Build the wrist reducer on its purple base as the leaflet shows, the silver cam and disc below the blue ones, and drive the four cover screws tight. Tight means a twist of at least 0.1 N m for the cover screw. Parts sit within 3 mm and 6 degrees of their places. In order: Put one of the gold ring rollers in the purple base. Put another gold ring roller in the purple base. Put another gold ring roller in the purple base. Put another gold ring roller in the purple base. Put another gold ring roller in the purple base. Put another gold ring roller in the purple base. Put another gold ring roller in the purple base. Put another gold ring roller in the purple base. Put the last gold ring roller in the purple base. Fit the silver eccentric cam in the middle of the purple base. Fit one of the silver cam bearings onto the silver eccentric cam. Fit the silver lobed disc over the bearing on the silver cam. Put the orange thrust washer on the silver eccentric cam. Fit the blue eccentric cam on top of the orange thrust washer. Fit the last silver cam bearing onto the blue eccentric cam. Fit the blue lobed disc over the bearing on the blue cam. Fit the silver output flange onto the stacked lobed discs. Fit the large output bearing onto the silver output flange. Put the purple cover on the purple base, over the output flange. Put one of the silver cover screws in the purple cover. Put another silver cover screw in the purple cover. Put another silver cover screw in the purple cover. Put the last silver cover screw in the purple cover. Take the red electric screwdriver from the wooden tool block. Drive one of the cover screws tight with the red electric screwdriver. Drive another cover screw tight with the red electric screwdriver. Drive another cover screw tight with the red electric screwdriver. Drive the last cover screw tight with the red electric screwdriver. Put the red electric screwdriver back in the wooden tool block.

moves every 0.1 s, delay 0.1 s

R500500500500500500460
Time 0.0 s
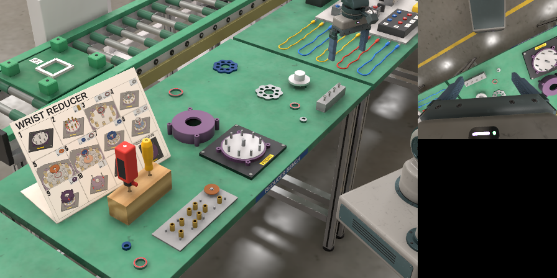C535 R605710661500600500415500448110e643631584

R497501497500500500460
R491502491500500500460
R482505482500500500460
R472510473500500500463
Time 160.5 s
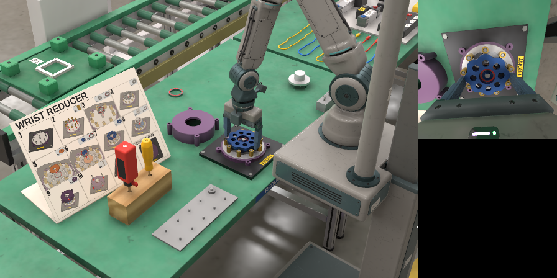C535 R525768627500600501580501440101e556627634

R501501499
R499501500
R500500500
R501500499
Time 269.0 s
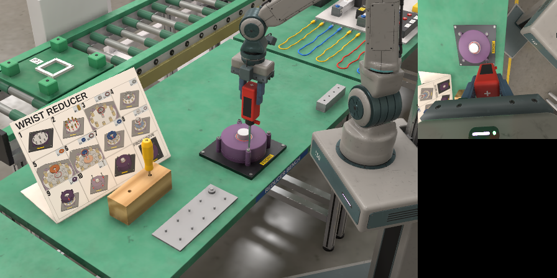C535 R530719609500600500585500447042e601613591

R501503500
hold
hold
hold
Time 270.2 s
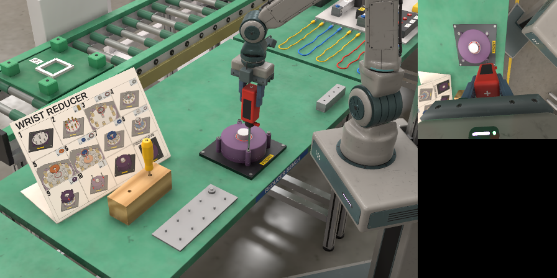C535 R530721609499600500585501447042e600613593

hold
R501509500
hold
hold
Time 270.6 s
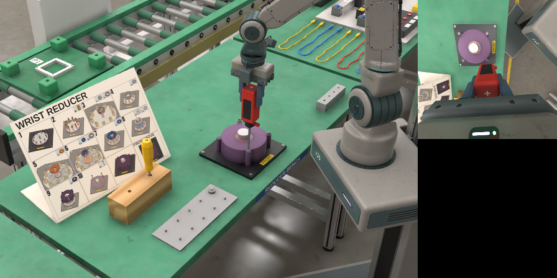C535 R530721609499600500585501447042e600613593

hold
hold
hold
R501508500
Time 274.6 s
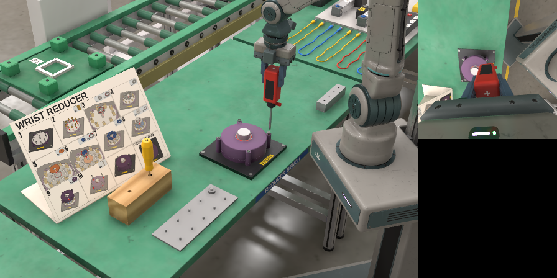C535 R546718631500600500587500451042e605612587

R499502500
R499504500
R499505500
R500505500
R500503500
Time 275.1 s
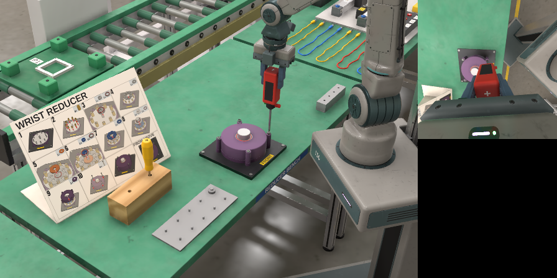C535 R546720631500600500587500451042e605612588

hold
hold
R501504500500499500500
R501507500
hold
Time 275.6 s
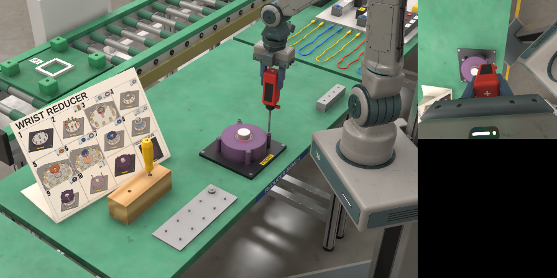C535 R546721631500600500588500452042e604612589

R500508500
hold
hold
hold
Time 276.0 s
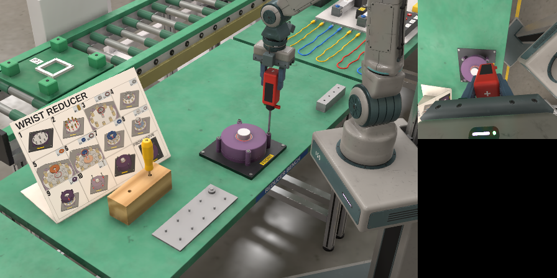C535 R546721631500600500588500452042e604612589

hold
hold
R500508500
hold
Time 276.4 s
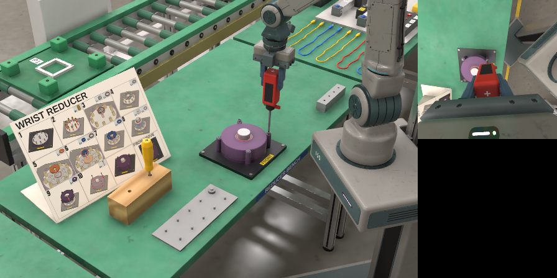C535 R546721631500600500588500452042e604612589

hold
hold
R501508500
hold
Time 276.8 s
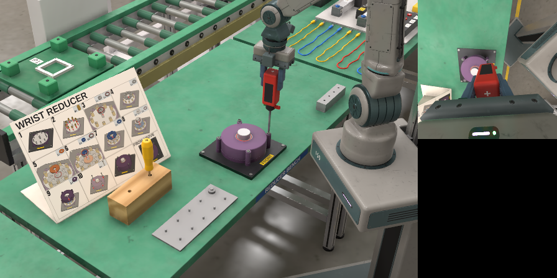C535 R546721631500600500588500452042e604612590

hold
hold
hold
R500508500
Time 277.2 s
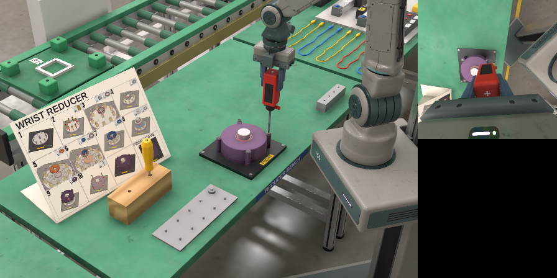C535 R546721632500600500588500452042e604612590

hold
hold
hold
hold
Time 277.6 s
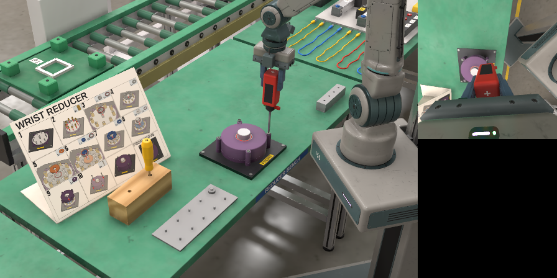C535 R546722632500600500588500452042e604612590

hold
R501507500
hold
R500507500
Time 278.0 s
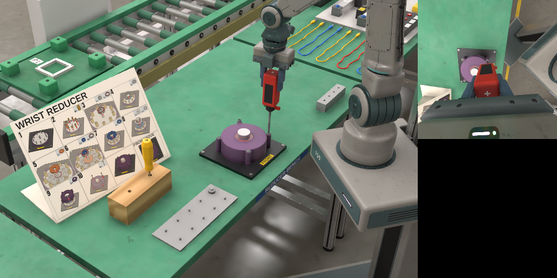C535 R546722632500600500588500452042e604612590

hold
R500507500500501500500
hold
hold
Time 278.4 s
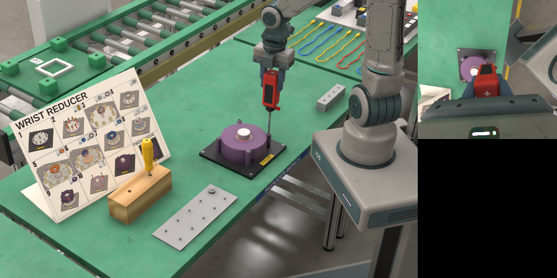C535 R546722632500600500588500453042e604612590

R501503500
R500500500
R500498500500500500500
R500497500500497500500
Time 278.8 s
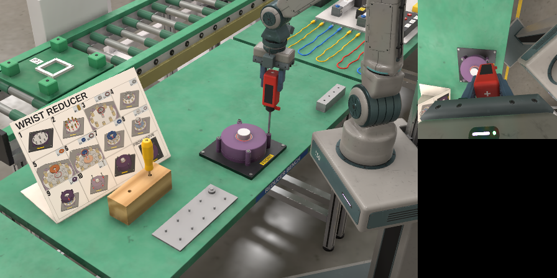C535 R546722632500600500589500454042e604612590

R501493500
R500489500
R496488503
R489489508
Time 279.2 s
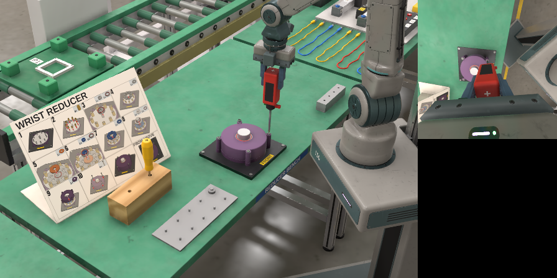C535 R546720632500600500590500456042e605612588

R475491519
R464493527
R457497532e482509557
R458501530
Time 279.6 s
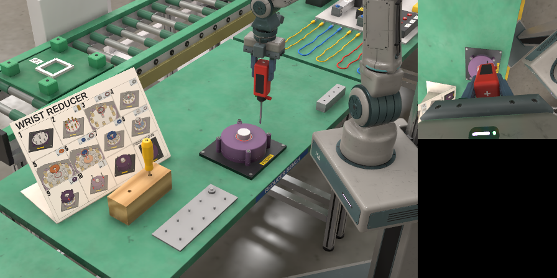C535 R537716638500600500590500456042e601613598

R469505522
R482507512
R493505504
R498501501
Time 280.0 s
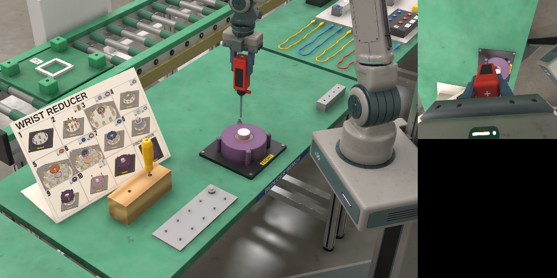C535 R524718648500600500590500456042e594618616

hold
hold
hold
R501499500
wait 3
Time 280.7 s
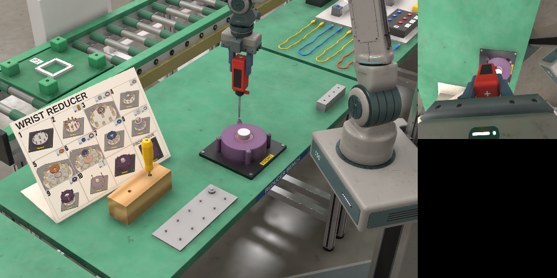C535 R523718648500600500590500456042e594618617

R502501500
R503504501
R503506501
R502505500
R501503500
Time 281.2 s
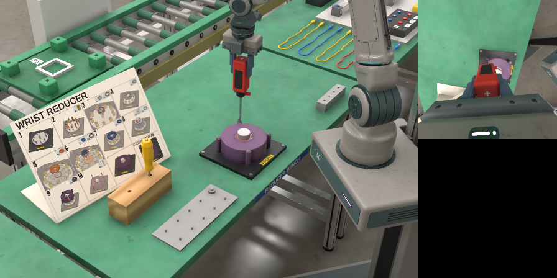C535 R524720648500600500590500456042e594618617

R500503500
hold
hold
R501500501
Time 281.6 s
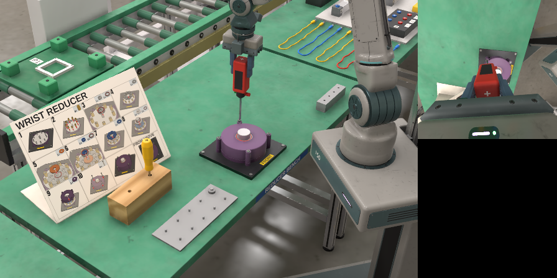C535 R524720648499600499590500456042e594618617

R502497501
R500494500
R500493500
R500495500
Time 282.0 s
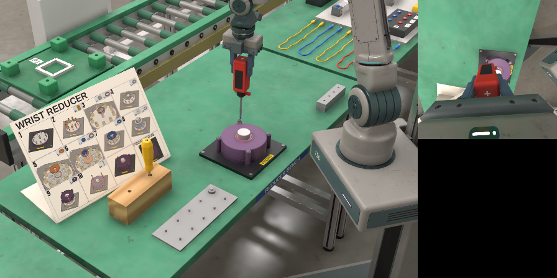C535 R524719648500600500590500456042e594618617

hold
hold
hold
hold
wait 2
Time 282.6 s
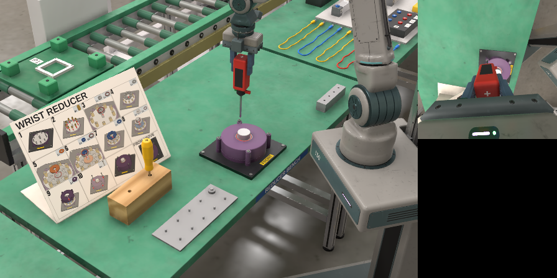C535 R524718648500600500590500456042e594618616

R500501499
R500504499
R500506499
R500505500
R500502500
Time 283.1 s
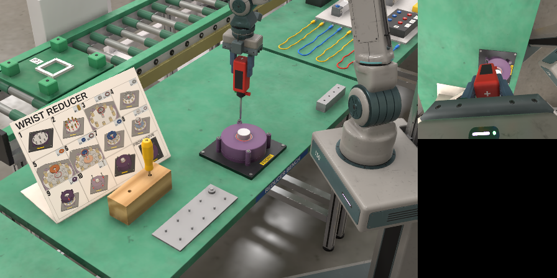C535 R524720648500600500590500456042e594618617

R500502500
hold
hold
R500505500
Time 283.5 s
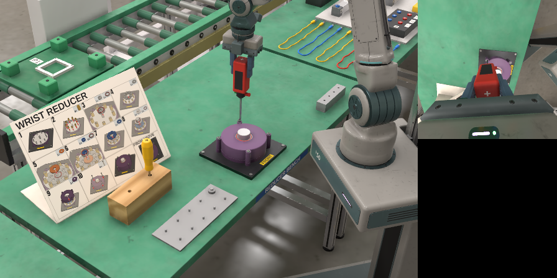C535 R524720648500600500590500456042e594618617

R500508500
R501508501
R501509501
hold
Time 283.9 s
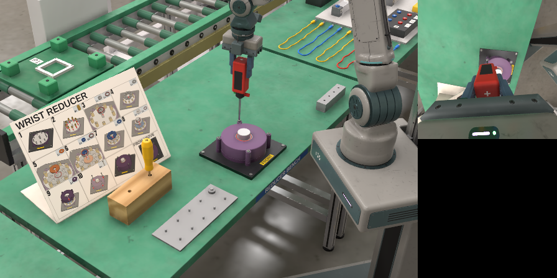C535 R524720648498600500590501456042e594618617

hold
R501509499
hold
hold
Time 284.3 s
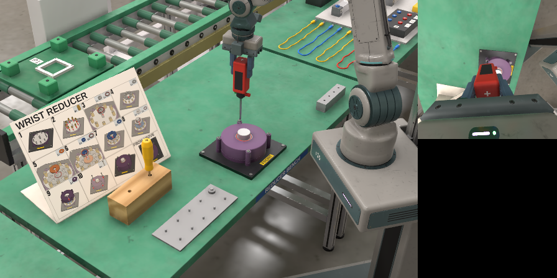C535 R524721648500600500590500456042e593618617

hold
hold
R500509499
hold
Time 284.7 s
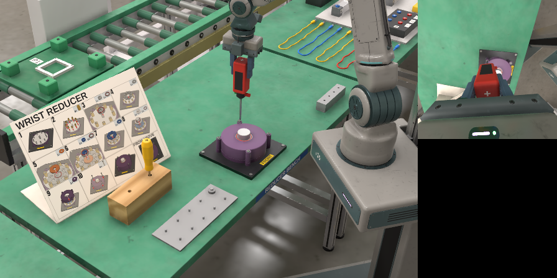C535 R524721648500600500590500456042e593618617

hold
hold
hold
hold
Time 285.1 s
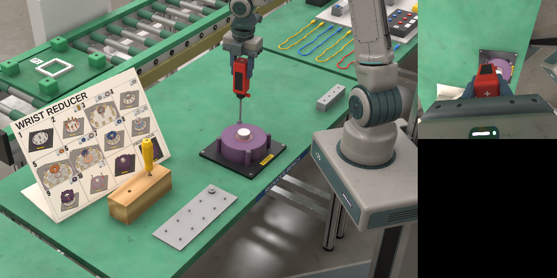C535 R524721648500600500590500456042e593618617

R502508501
R502508499
R500508499
hold
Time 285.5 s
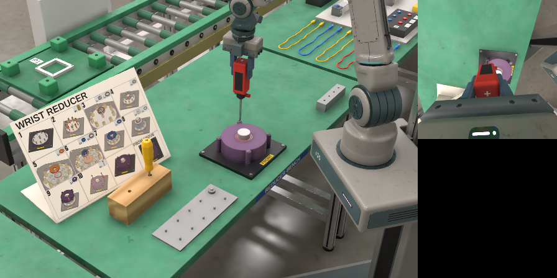C535 R524721648500600500590500456042e593618618

hold
R502508499
hold
R501507500
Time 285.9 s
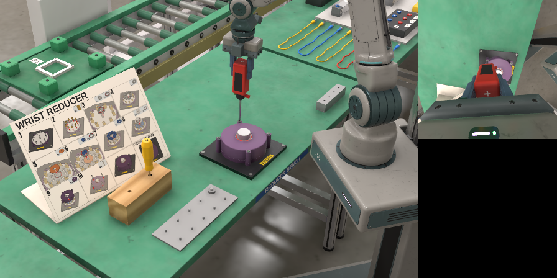C535 R524722648499600501590501456042e593618618

hold
R499499500500500500500
hold
hold
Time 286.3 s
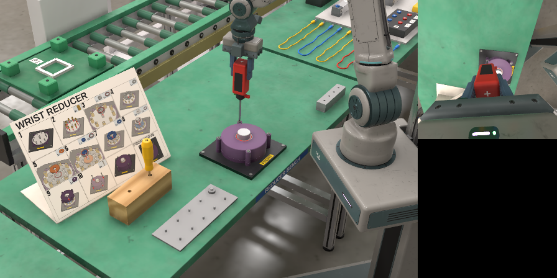C535 R524722648499600500590501457042e593618618

R500499500
hold
R500500500
R500502500
R500503500
R500505500
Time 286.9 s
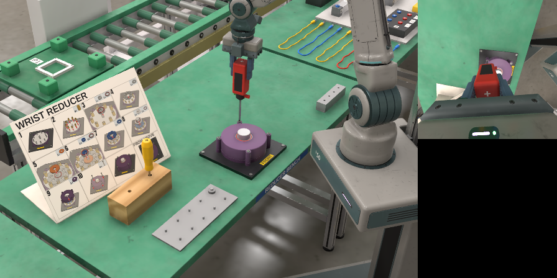C535 R524722648499600500590501457042e593618618

R500506500
hold
hold
hold
hold
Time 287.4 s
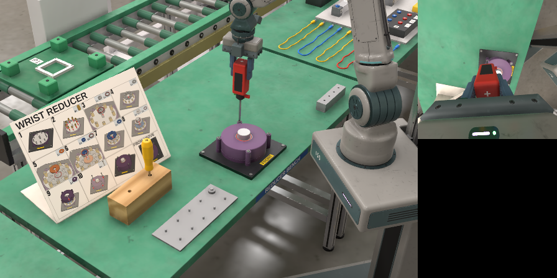C535 R524722648499600500590501457042e593618618

hold
hold
hold
R500503500
R500500500
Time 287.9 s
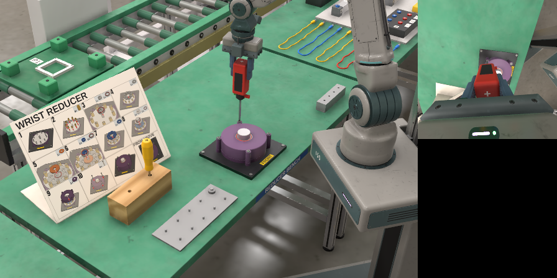C535 R524722648499600500591501458042e593618618

R500499500500500500500
R500497500500497500500
R500493500
R500489500
